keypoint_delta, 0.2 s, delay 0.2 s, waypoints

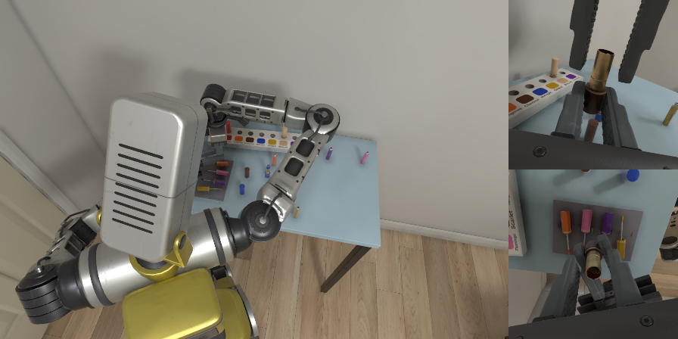R -89 811 618, 0 100 0, 18 0 -98, 30. L -89 850 617, 94 0 33, 33 0 -94, 18. Base. Camera 999, 3 84 55, 100 -3 0

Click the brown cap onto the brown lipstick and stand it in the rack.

R511485501499500499500500500 L499499501495502515507501481 B500500500
